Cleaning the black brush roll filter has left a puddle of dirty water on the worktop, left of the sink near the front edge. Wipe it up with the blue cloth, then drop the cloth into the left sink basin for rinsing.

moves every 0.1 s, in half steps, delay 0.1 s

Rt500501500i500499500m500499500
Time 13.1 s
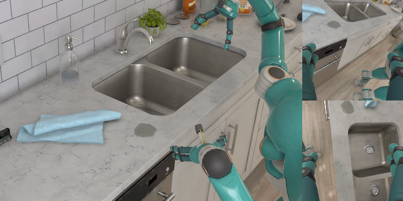C532 R565694678454585476424476561126t500425646i512574647m488574647e632700722 L545721544493543590595475520126t500575645i512426647m488426647e594751469

R490502494500502500500t500509500i500491500m500491500
R473504488499504498500t500512500i500488500m500488500
R452508479499508498500t500511500i500489500m500489500
R434510468499512498500t500508499i500490499m500490499
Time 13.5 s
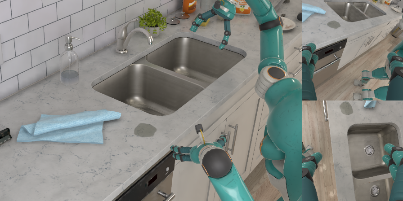C532 R559695675454586477426477563108t500437646i512562647m488562647e628698722 L545721544493543590595475520126t500575645i512426647m488426647e594751469

R421514462498514497500t500506500i500489500m500489500
R409518457498514497500t500506500i500496500m500496500
R406524454498516497500t500506500i500495500m500495500
R406526454496516497500t500500501i500499500m500499500
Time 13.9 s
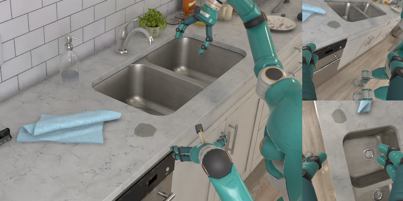C532 R540699666454587480433481571092t500444646i512554647m488554647e607695720 L545721544493543590595475520126t500575645i512426647m488426647e594751469

R407528456497516499500t500504501i500492500m500492500
R407530456499516498500t500501500i500498500m500498500
R408530455498516497500t500504499e397522459
R408532455498516497500t500507499i500495500m500495500
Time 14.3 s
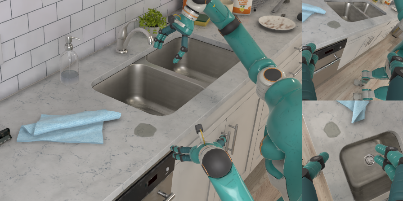C532 R520705657455588484441484579086t500447646i512549647m488549647e582700713 L545721544493543590595475520126t500575645i512426647m488426647e594751469

R409534457499516498500t500516500i500488500m500488500
R409536457499518498500t500500499i500502500m500502500
R410536458499518498500t500495500
R410538458497516499500
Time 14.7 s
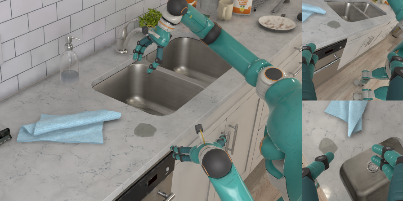C532 R499713647455589488452487587079t500452646i512547647m488547647e564705701 L545721544493543590595475520126t500575645i512426647m488426647e594751469

R410540458497516499500
R410540458499516498500
R411540460499516498500
R411542460497516499500
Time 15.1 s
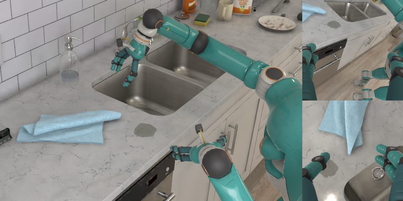C532 R480721638457590492462490592085t500449646i512551647m488551647e552708687 L545721544493543590595475520126t500575645i512426647m488426647e594751469

R414544461497516499500
R414544461497516499500
R421542466498514501500
R431538470498512501500
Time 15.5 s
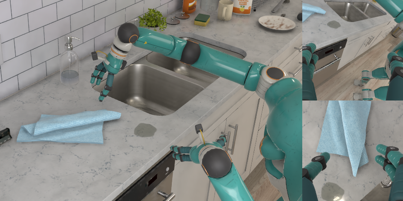C532 R461731629458591494473493596085t500449646i512551647m488551647e543710669 L545721544493543590595475520126t500575645i512426647m488426647e594751469

R447530479500510500500
R463520486500508500500
R478512494
R492504498499502503500
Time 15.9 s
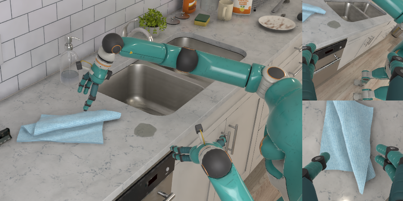C532 R452737625459591496478494597085t500449646i512551647m488551647e541709656 L545721544493543590595475520126t500575645i512426647m488426647e594751469

hold
R499500503
hold
hold
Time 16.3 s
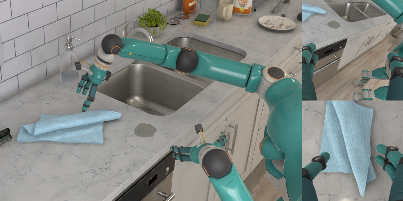C532 R452737625458591496479494598085t500449646i512551647m488551647e541710657 L545721544493543590595475520126t500575645i512426647m488426647e594751469

R498502501
R492514502500498500500
R484530504500496500500
R476544506500496500500
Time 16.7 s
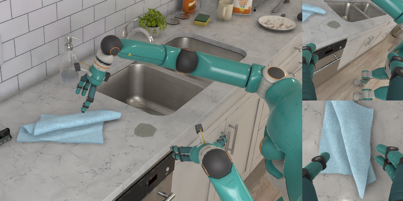C532 R450740626458591496478494597085t500449646i512551647m488551647e540711656 L545721544493543590595475520126t500575645i512426647m488426647e594751469

R474552507500496500500
R479552507500496500500
R483548507500496500500
R489542504501496502500
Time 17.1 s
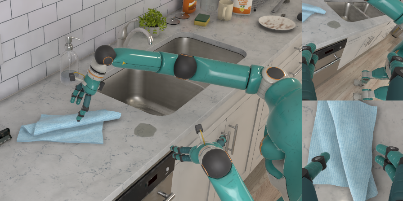C532 R446751627459591494475495597085t500449646i512551647m488551647e540715652 L545721544493543590595475520126t500575645i512426647m488426647e594751469

R494536501
R497526502500498500500
R498520501
R500514500
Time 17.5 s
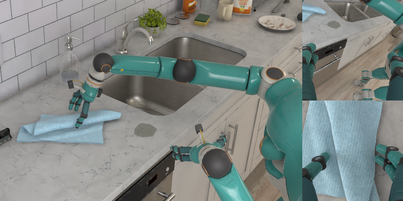C532 R445757627458591494473494596085t500449646i512551647m488551647e539718652 L545721544493543590595475520126t500575645i512426647m488426647e594751469

R500510500
R500506500
R500506500
R500506500
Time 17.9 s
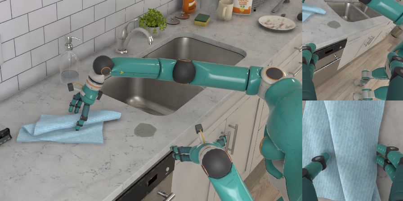C532 R445759627458591494473494596085t500449646i512551647m488551647e539720653 L545721544493543590595475520126t500575645i512426647m488426647e594751469

R500506500
R500506500
R500506500
R500506500
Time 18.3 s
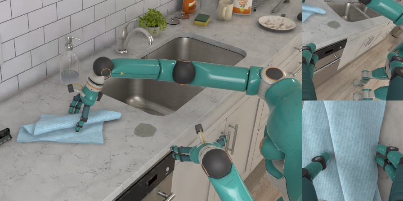C532 R445761627458591494473494596085t500449646i512551647m488551647e539720653 L545721544493543590595475520126t500575645i512426647m488426647e594751469

R500506500
R500506500
hold
hold
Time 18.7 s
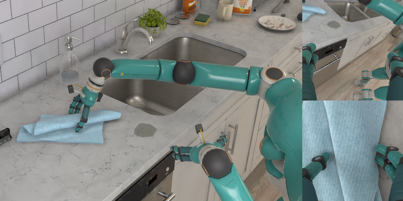C532 R445761627458591493473495596085t500449646i512551647m488551647e539721654 L545721544493543590595475520126t500575645i512426647m488426647e594751469

Rt500507500i500496500m500496500
hold
R498506501t500506500i500496500m500496500
Rt500502500i500495500m500495500
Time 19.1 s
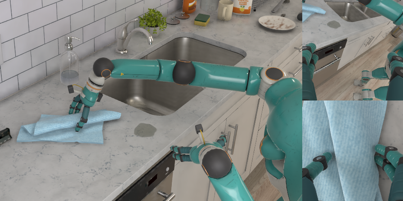C532 R445761627458591493473495596077t500453646i512547647m488547647e539721653 L545721544493543590595475520126t500575645i512426647m488426647e594751469

R499506503
R499508503i500495500m500495500
Rt500503500i500495500m500495500
Ri500495500m500495500
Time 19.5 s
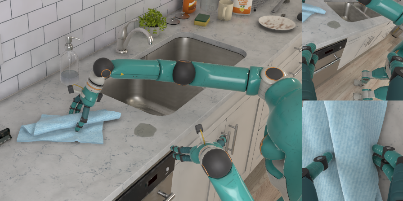C532 R445761627458591493473495596071t500454646i512542647m488542647e539721654 L545721544493543590595475520126t500575645i512426647m488426647e594751469

Rt500504500i500495500m500495500
R499508503t500505500i500495500m500495500
Rt500505500i500495500m500495500
R499508503t500505500i500495500m500495500
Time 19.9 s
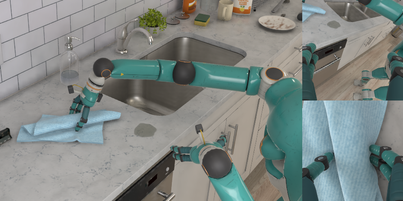C532 R445761627458591493473495596063t500456645i512536647m488537647e539721654 L545721544493543590595475520126t500575645i512426647m488426647e594751469

Rt500505500i500495500m500495500
Rt500505500i500495500m500495500
R499510503t500505501i500495500m500495500
Rt500505501i500494500m500494500
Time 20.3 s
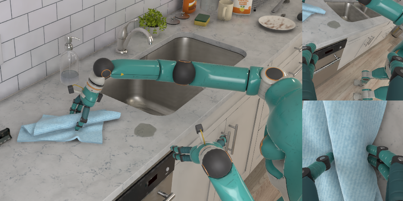C532 R445761627458591493473495596055t500460645i512531647m488534647e539721654 L545721544493543590595475520126t500575645i512426647m488426647e594751469

Rt500505500i500494500
R498510501t500505500i500494500m500494500
Rt500505500i500494500m500494500
R498508501t500505500i500494500
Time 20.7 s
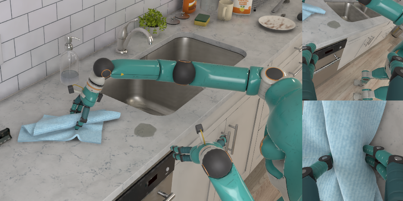C532 R445761627458591493473495596046t500464646i512524647m488530647e539721654 L545721544493543590595475520126t500575645i512426647m488426647e594751469

Rt500505500i500494500m500494500
Rt500505500i500494500m500494500
Rt500505500i500494500m500494500
Rt500505500i500494500m500493500
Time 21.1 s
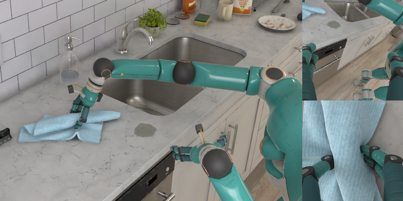C532 R444761628458591494473494596037t500469646i512518647m488528648e539721653 L545721544493543590595475520126t500575645i512426647m488426647e594751469

Rt500505500i500494500m500493499
Rt500506500i500494500m500492499
Rt500505500i500493499
R501508497t500506500i500493499m500493499
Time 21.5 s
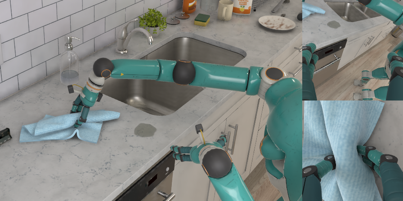C532 R444761628458591494473494596026t500475646i512511647m488525647e539721653 L545721544493543590595475520126t500575645i512426647m488426647e594751469

Rt500506499i500494499m500493499
Rt500506500i500495500
Rt500505500i500495500m500494500
Rt500505500i500494500m500494500
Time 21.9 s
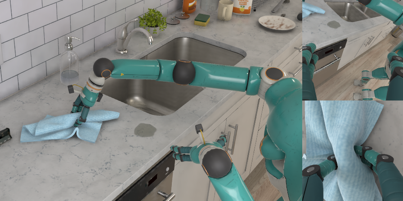C532 R445761628458591494473494596017t500480646i512506647m488523647e539721654 L545721544493543590595475520126t500575645i512426647m488426647e594751469

Rt500506499i500494499m500493499
Rt500507499i500494499m500492499
Rt500502499i500496498
Rm500493499
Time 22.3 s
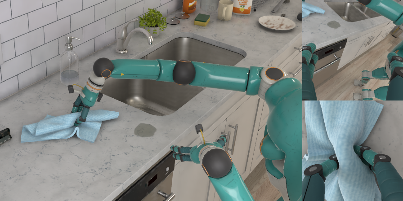C532 R445761628458591494473494596013t500482646i512505648m488519647e539721654 L545721544493543590595475520126t500575645i512426647m488426647e594751469

Ri500496498m500493499
hold
Ri500497499
R500508496t500501500m500494500
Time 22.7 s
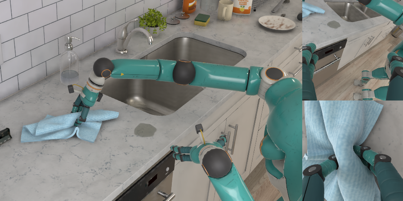C532 R445761628458591494473494596013t500481646i512505648m488517647e539721654 L545721544493543590595475520126t500575645i512426647m488426647e594751469

Rm500494500
Rm500493500
R500508496m500492499
Rm500491499
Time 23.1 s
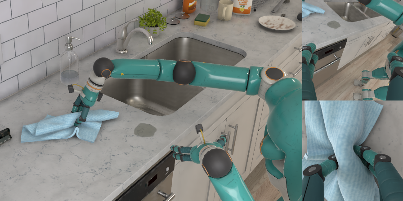C532 R445761628458591494473494596013t500480646i512505648m488516648e539720654 L545721544493543590595475520126t500575645i512426647m488426647e594751469

Rm500491498
Rm500492499
Rt500502499m500491498
R501508497m500492499
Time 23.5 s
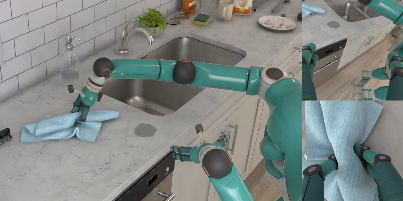C532 R445761628458591494473494596011t500480646i512505648m488512648e539720654 L545721544493543590595475520126t500575645i512426647m488426647e594751469

Rm500492499
Rm500492499
Rm500492499
Ri500496498m500495498
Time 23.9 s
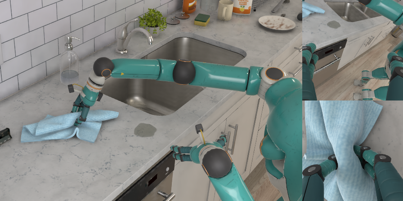C532 R445761628458590494473494596009t500480646i512505648m488508648e539720654 L545721544493543590595475520126t500575645i512426647m488426647e594751469

Rt500513495i500488494m500488494
Rt500523490i500481490m500481490
Rt500527486i500478487m500478488
Rt500526487i500478488
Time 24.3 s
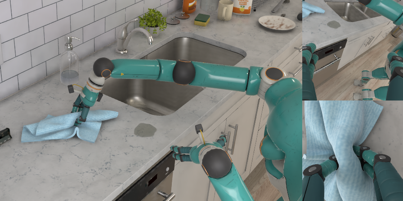C532 R445761628458591494473494596003t500483645i512503647m488504646e539721654 L545721544493543590595475520126t500575645i512426647m488426647e594751469

hold
Rm500481490
R502496499
R505482497
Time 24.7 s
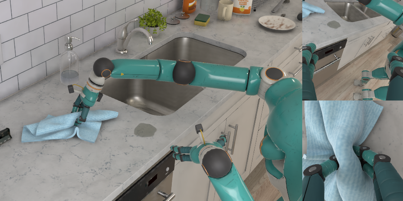C532 R445761628458591494473494596003t500483645i512503647m488504646e539721654 L545721544493543590595475520126t500575645i512426647m488426647e594751469

R511462496t500524488i500480489m500482490
R520444495t500518492i500484492m500487493
R529428498499500498500t500512496i500489495m500491496
R539420496498500497500t500511496m500492496
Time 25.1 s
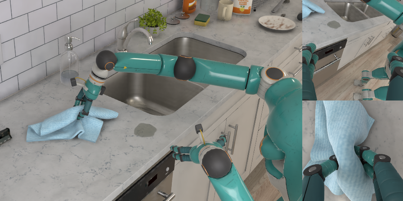C532 R449749627458591494473494596004t500483645i512503647m488504646e540716658 L545721544493543590595475520126t500575645i512426647m488426647e594751469

R551420497499500494500
R562428495t500514494i500487494m500489495
R574440493500502496500t500517493i500485493m500487494
R584456494499502494500t500520491i500483491m500485492
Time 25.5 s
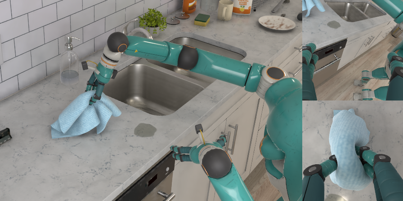C532 R463733626461592494473495596004t500483645i512503647m488504646e543710667 L545721544493543590595475520126t500575645i512426647m488426647e594751469

R592472492t500522489i500481490m500483491
R595492493497500495500t500524488i500480489m500482490
R595510493499502494500t500525487i500479488m500481489
R592528492499502494500
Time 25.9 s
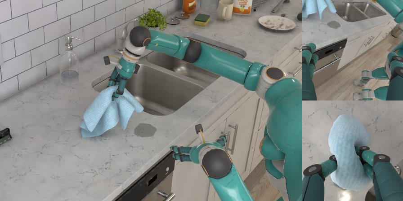C532 R483730625463593494474496597003t500483645i512503647m488503646e548711680 L545721544493543590595475520126t500575645i512426647m488426647e594751469

R585546492499500494500
R574564493498500492500m500481490
R560572496
R545572498499500494500
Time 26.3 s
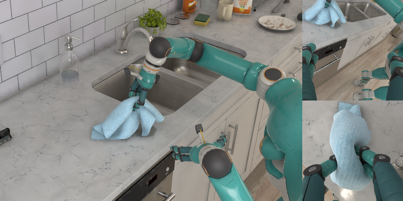C532 R500743624466594493475498597003t500483645i512502647m488503646e552716689 L545721544493543590595475520126t500575645i512426647m488426647e594751469

R533566498t500524488i500480489m500482490
R521556497t500522490i500482491m500484492
R513544499t500516494i500487494m500489495
R509534500t500512495i500490495m500492496
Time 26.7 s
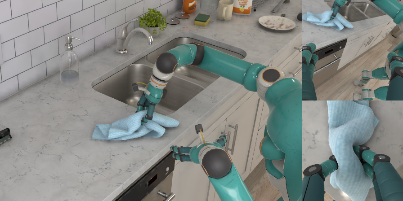C532 R505755623468594493475499597003t500483645i512503647m488504646e554721693 L545721544493543590595475520126t500575645i512426647m488426647e594751469

R506522499t500512495
R504510500
hold
hold
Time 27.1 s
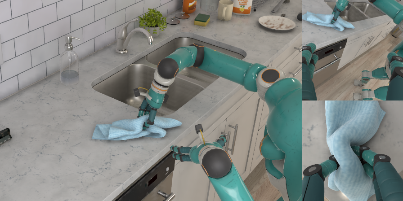C532 R506758623468594493474499597004t500482645i512503647m488504646e554722694 L545721544493543590595475520126t500575645i512426647m488426647e594751469

hold
R506502494
R516506489
R528506493
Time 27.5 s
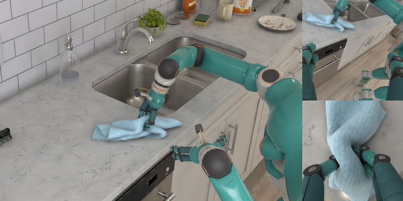C532 R508758622468594493475499597004t500482645i512503647m488504646e554723694 L545721544493543590595475520126t500575645i512426647m488426647e594751469

R537506505
R530506525
R515506544
R495504553
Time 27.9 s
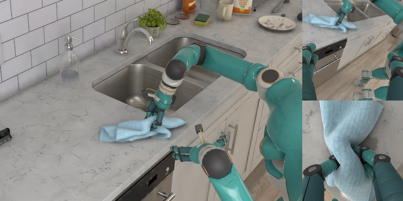C532 R514760627467594493474499597004t500482645i512503647m488504646e559722699 L545721544493543590595475520126t500575645i512426647m488426647e594751469

R476504552t500515494i500488494m500490495
R458504535i500487494
R445502517t500512495i500489495m500491496
R442504495
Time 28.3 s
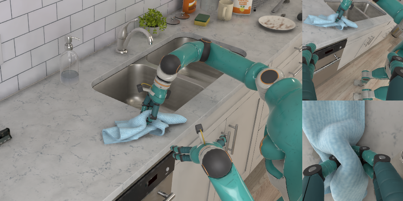C532 R506760634468594492474499597004t500482645i512503647m488504646e561722702 L545721544493543590595475520126t500575645i512426647m488426647e594751469

R447506479
R456506463
R465506453
R481506446
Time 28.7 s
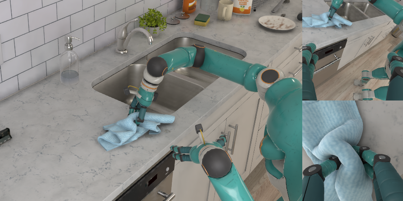C532 R496761627468594492474499597004t500482645i512503647m488504646e554725693 L545721544493543590595475520126t500575645i512426647m488426647e594751469

R496508443t500515494i500488494m500490495
R513508442t500518493i500486493m500488494
R527506446t500520491i500484492m500486493
R542506456t500522490i500482491m500484492
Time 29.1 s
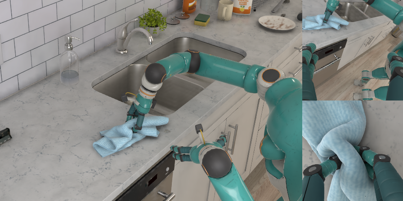C532 R497761616468594493475499597003t500483645i512503647m488504646e549726685 L545721544493543590595475520126t500575645i512426647m488426647e594751469

R551508469t500524488i500480489m500482490
R558508486t500525487i500479488m500481490
R563506502
R558506518
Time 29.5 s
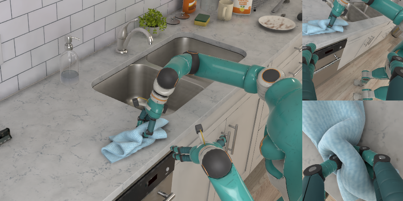C532 R509761612467594492474499597003t500483645i512503646m488503646e549726686 L545721544493543590595475520126t500575645i512426647m488426647e594751469

R551506533
R538508548
R525508557
R509506561
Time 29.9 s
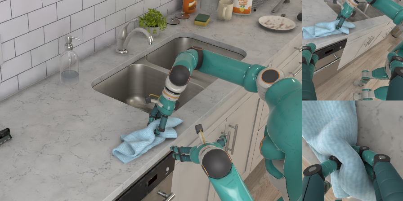C532 R517761621467594492474499597002t500483645i512502646m488503645e556725696 L545721544493543590595475520126t500575645i512426647m488426647e594751469

R494508563
R477508557
R461508549
R450508533
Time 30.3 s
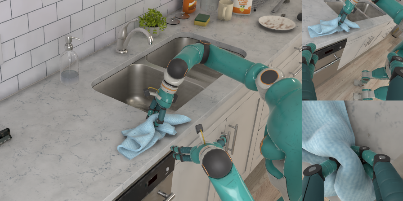C532 R512761632468594492474499597002t500483645i512502646m488503645e562723703 L545721544493543590595475520126t500575645i512426647m488426647e594751469

R444508518
R443508497
R445508480
R456508463
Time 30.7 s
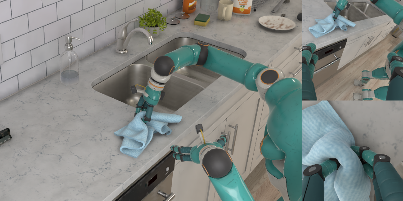C532 R501761632468594492474499597002t500483645i512502646m488503645e558725698 L545721544493543590595475520126t500575645i512426647m488426647e594751469

R470508450
R489508444
R506508442
R526508449
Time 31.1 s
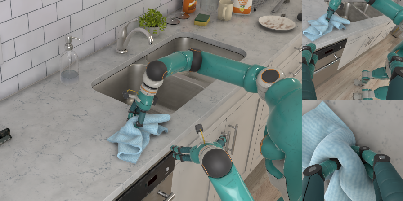C532 R497761621468594493475499597003t500483645i512502646m488503646e551726688 L545721544493543590595475520126t500575645i512426647m488426647e594751469

R544508459
R555508479
R557508500
R550508525
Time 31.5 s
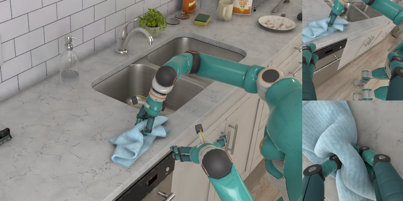C532 R507761616467594493474499597002t500483645i512502646m488503646e551727688 L545721544493543590595475520126t500575645i512426647m488426647e594751469

R540508542
R518508552
R494508556
R471508542
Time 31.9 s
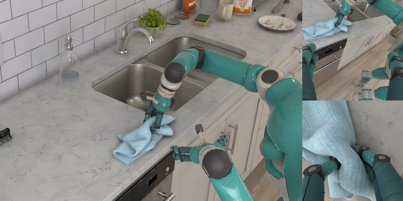C532 R511761625467594492474499597002t500483645i512502646m488502645e557725697 L545721544493543590595475520126t500575645i512426647m488426647e594751469

R453508522
R458508498
R473508481
R487508480
